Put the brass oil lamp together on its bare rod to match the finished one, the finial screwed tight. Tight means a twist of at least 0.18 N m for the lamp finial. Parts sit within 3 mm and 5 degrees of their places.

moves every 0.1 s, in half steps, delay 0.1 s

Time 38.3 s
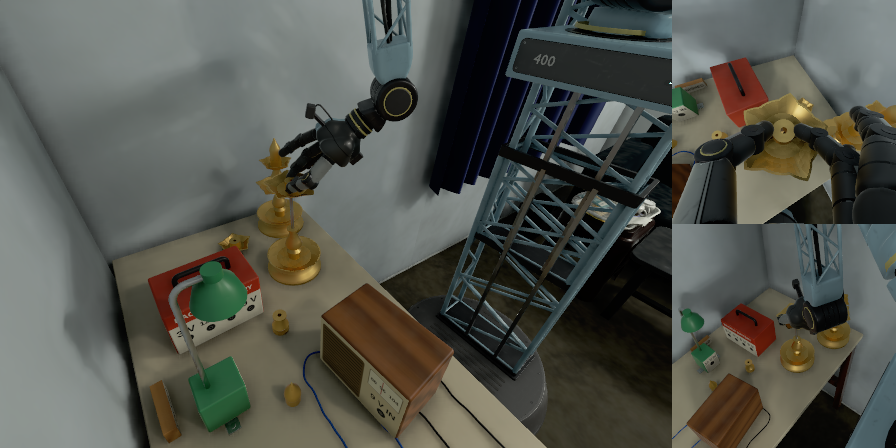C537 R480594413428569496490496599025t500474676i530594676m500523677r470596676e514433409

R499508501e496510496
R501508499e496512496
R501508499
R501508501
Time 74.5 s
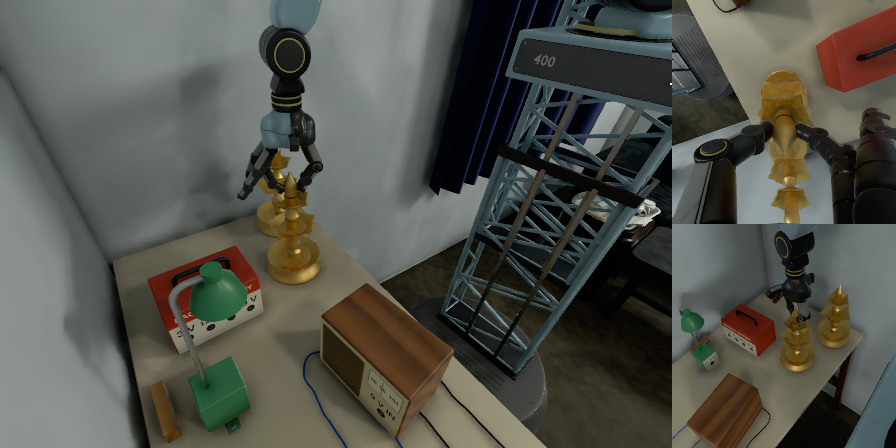C537 R478598414500600500400500499025t500475675i530608670m500523678r470595676e520422422

R500496506501608501500
R501496507500608500500
R501498504500606500500
R501498504500606500500
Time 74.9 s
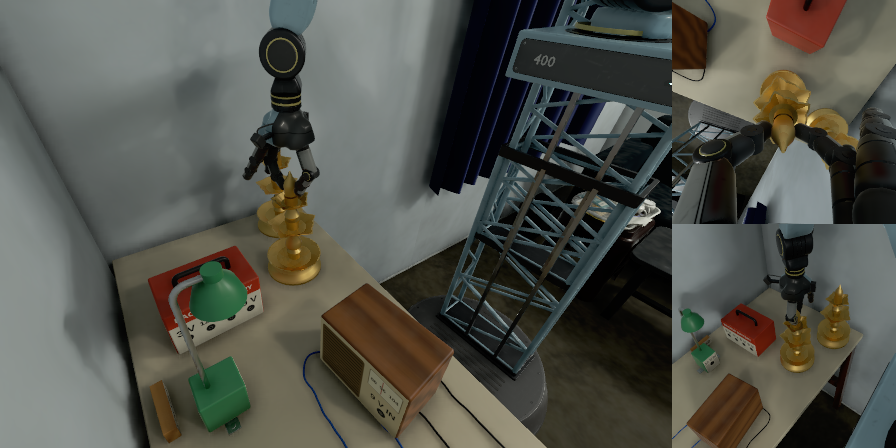C537 R478598414500600499429500571025t500473675i530608670m500522678r470595676e520422413

R501496504501608499500
R501498504501608499500
R500498503501606501500t500507498m500493497
R500498503501606501500t500502500m500498500e504504453
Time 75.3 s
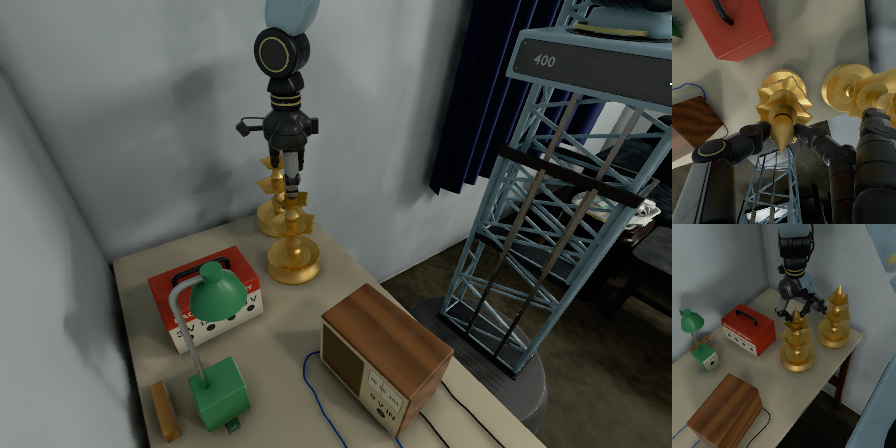C537 R478598414501600500500500600025t500472676i530608670m500521678r470595676e521423402

R498498504500580500500t500499500m500501500
R498500504500500500500
R500502503500426500500m500501500
R501500501500392500500t500500499m500502500
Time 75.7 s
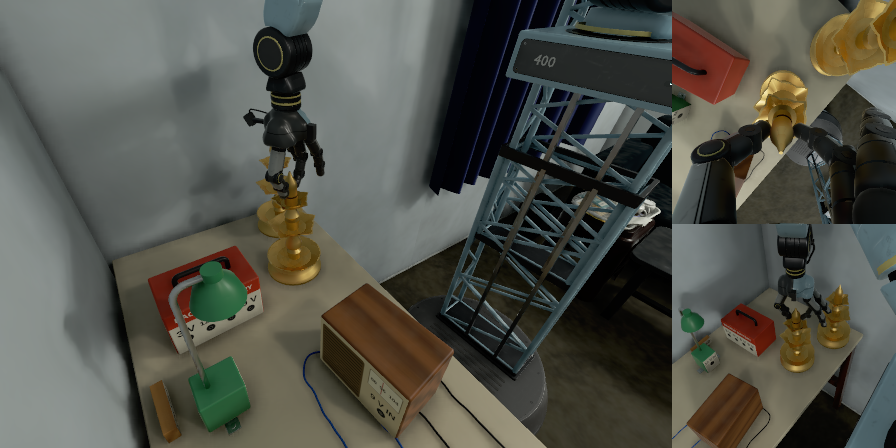C537 R478598414500600500527500596028t500470676i530608670m500522678r470595676e521423402

R501500501500386500500t500497499i500501499m500505500r500502499
R503500500500384500500t500495499i500507495m500508500r500513494
R501500499500386500500t500494500i500511492m500507500r500517491
R500498500500388500500t500497500i500510493r500520488
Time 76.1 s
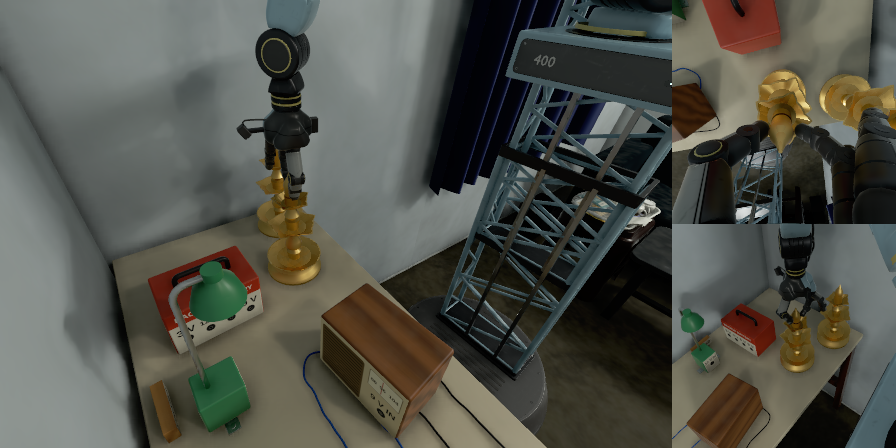C537 R478599415500600500456500590035t500468675i530608671m500526678r470598674e520422409

R501500499500388500500t500500501r500516489
R501500499500388500500t500502500i500505495m500501500r500512490
R500500500499388499500i500507494r500507494
R500500500499388499500i500507494r500504496
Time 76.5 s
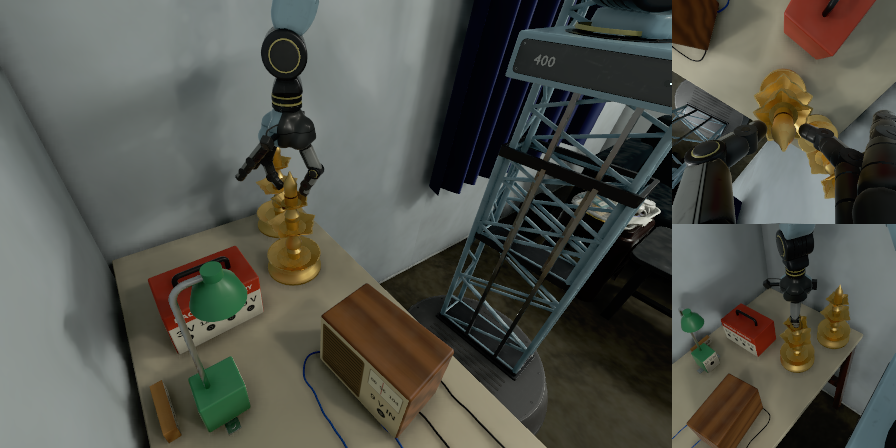C537 R478598414500600500404499528042t500465676i530617663m500530678r470620661e521422418

R500500500500388500500t500501500e501506558
R500500500500390500500i500502498r500502499
R500500500500390500500
R500500500500390500500
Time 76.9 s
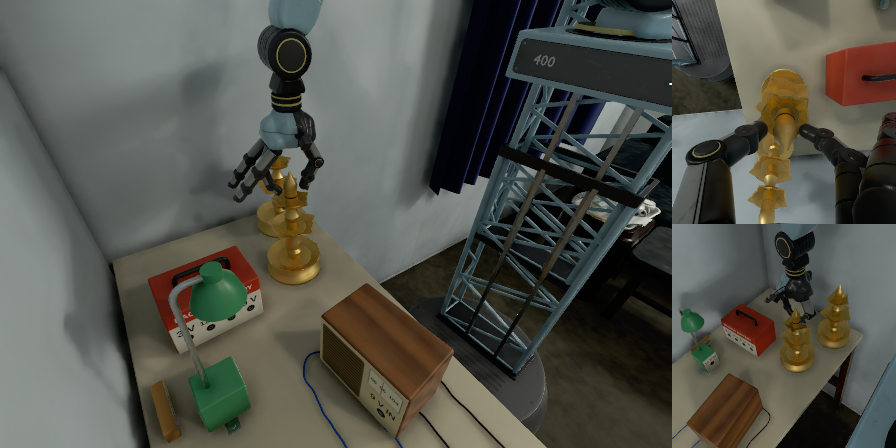C537 R478598414500600500421500439041t500466676i530624657m500531678r470625657e521424433

R500500500500390500500
R500500500500390500500
R501500501500392500500
R500500500500396500500e505522565
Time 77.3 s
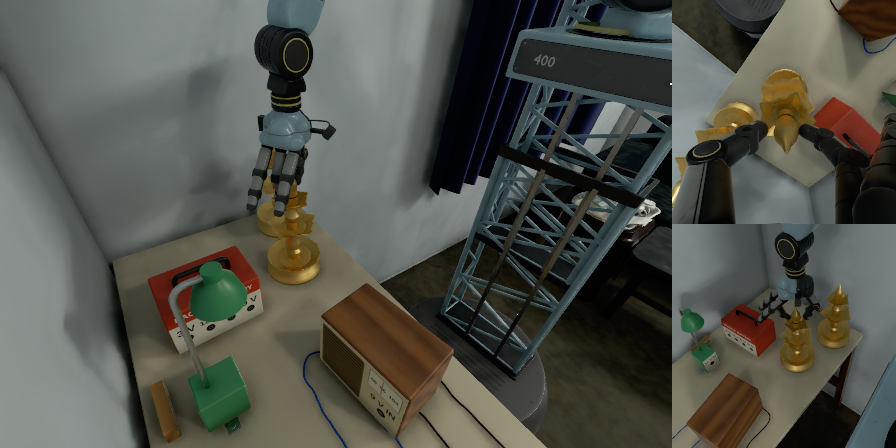C537 R478598414500600500491500400041t500467676i530625657m500531678r470625657e522427445

R501500499500400500500
R500500500500402500500
R500500500500404500500
R500500500500408500500
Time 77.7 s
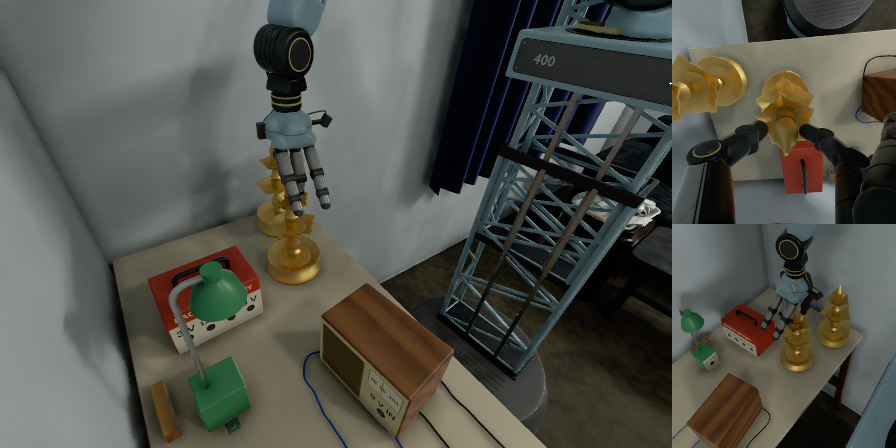C537 R478598414500600500561500420041t500467676i530625657m500531678r470625657e523432457

R500500500500410500500e507526550
R501500499500410500500t500501500m500499500
R500500500500412500500t500504500m500495500
R500500500500412500500e506528540
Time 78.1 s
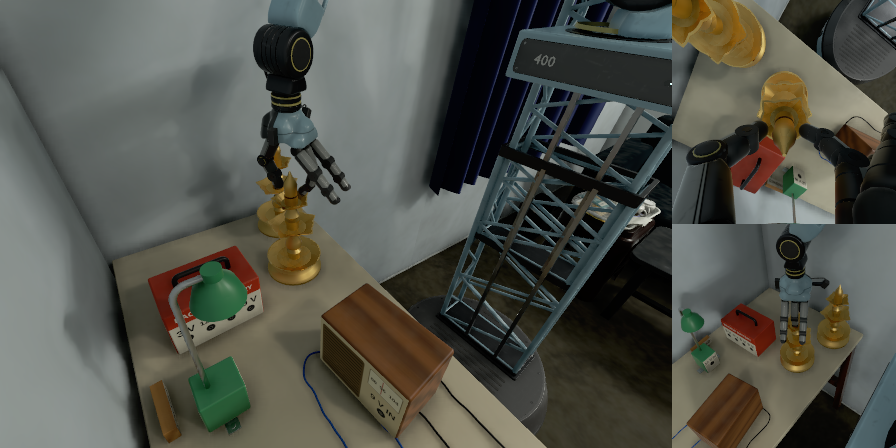C537 R478598415500600501597500476040t500467676i530625657m500530678r470625657e524437466

R501502499499410499500t500504500m500495500e513554574
R503502500499410499500t500504500m500495500e521582602
R500500503499418501500t500504500m500495500e525596603
R500500500499448501500t500499500m500495500e518566565
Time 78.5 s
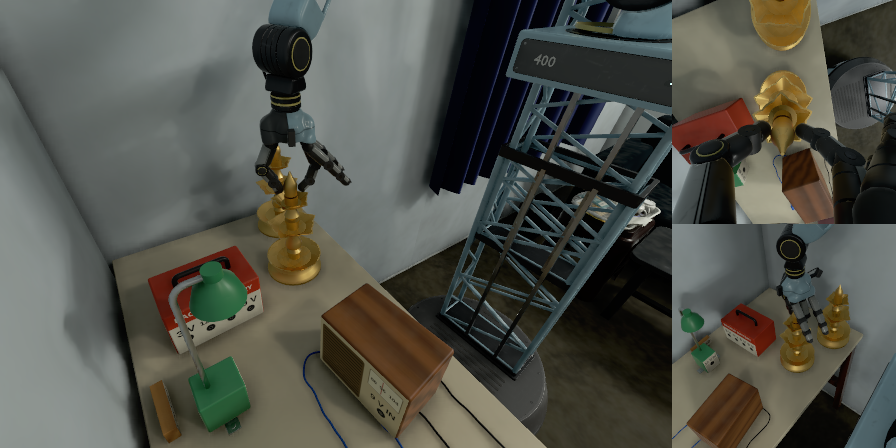C537 R478598414501600500594499533031t500471676i530625657m500525678r470625657e526447478

Rt500499500m500495500
R502500496m500495500
Rt500503499m500498499
R500500500501506501500t500507499i500495504m500492497r500497503
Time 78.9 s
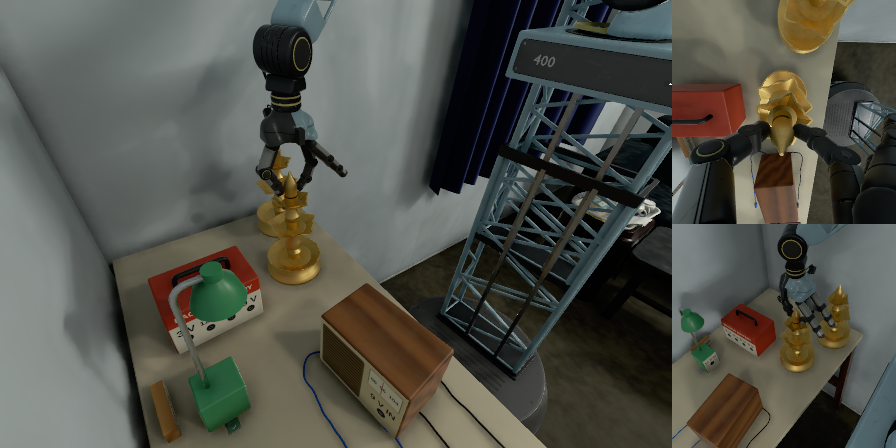C537 R478598414501600500584500554028t500470676i530625657m500521679r470625657e529455487

R500500497500536500500t500510497i500493506m500487494r500493506e487454455
R499500496500570500500t500510497i500493506m500486494r500493506e477414411
R499498496500588500500t500510497i500492506m500486495r500492506e474400381
R499496499500592500500i500492506r500492506e483422400
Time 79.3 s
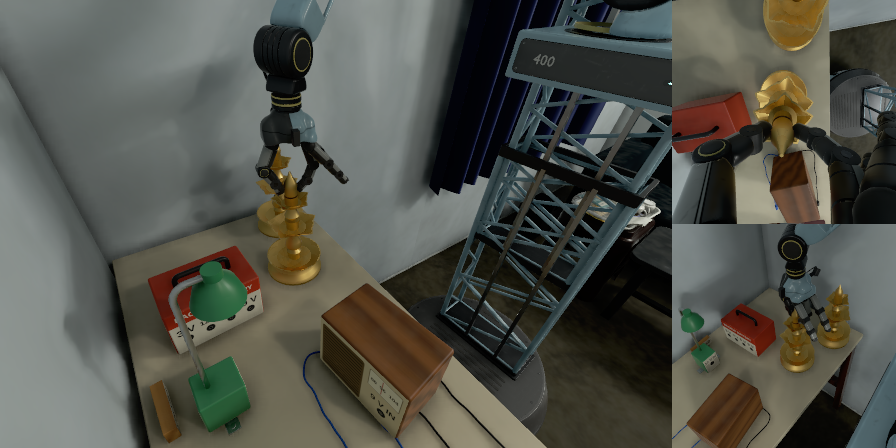C537 R478599414500600500595500531024t500473675i530619662m500520677r470619662e526446478

R499496499500592500500t500508498i500492506m500485495r500492506
R497496500500592500500i500492505r500492505
R497496500500594500500i500492505r500492505
R497496500500596500500i500492505m500485495r500493504
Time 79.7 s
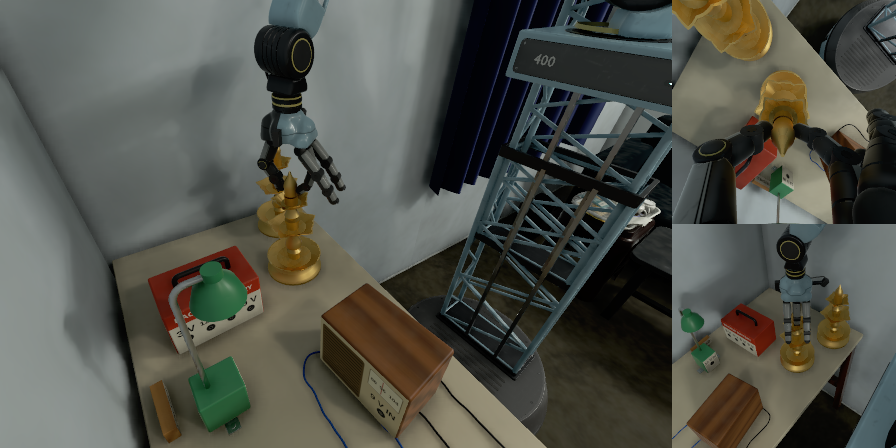C537 R478599414500600500590500457024t500474675i530608669m500521678r470609669e523433458

R497498500500596500500i500492505r500492504e495478456
R496498501500598500500i500492504r500493504
R496498501500602500500i500495502r500494503
R496498501501604499500i500497501r500494503
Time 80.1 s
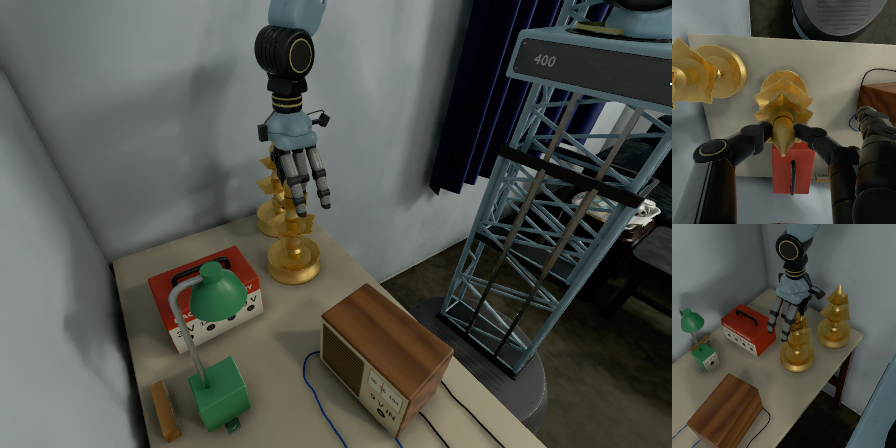C537 R478599414500600500548500413024t500474675i530600674m500522678r470601673e522430451

R497496503501608499500i500496501r500496501
R497498503500612500500
R497498503500614500500r500498501
R497496505501614499500
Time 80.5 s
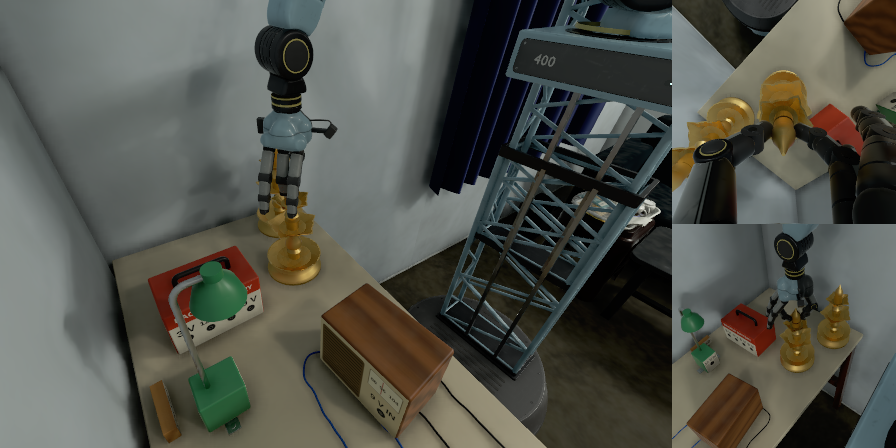C537 R478599413500600499472500404024t500474675i530595676m500522678r470595676e521425438

R497498505501614499500
R500498506503614500500
R500496506501614501500
R500496506500614500500e502494458
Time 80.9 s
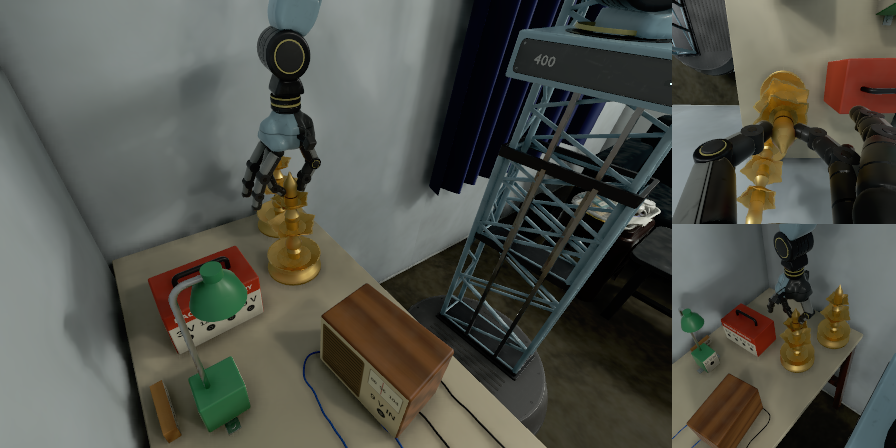C537 R478599413500600500410500456024t500474675i530594676m500521678r470594677e520423426

R501498507500614500500m500484494
R501498507501614499500
R503496506501614499500
R504498504500614500500
